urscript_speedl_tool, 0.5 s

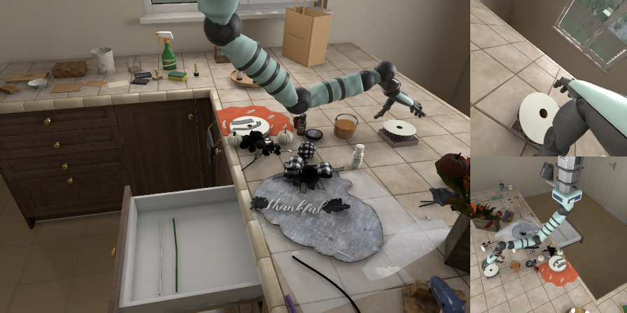R 642 651 1166, 0 100 0, 98 0 18, 96, tips 15 -36 107, 29 132 105, 5 133 105, -19 133 101, -45 125 82. Base. Camera 1672, 0 59 81, 100 0 0

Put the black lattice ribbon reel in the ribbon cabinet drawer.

speedl(in_tool([-0.007, 0.053, 0.083, -0.01, 0.00, 0.02]), a=5)
rq_move(0)
set_thumb([0.000, 0.000, 0.000])
set_index([0.000, 0.000, 0.000])
set_middle([0.000, 0.000, 0.000])
set_ring([0.000, 0.000, 0.000])
set_little([0.000, 0.000, 0.000])
set_base([0.000, 0.000, 0.000])
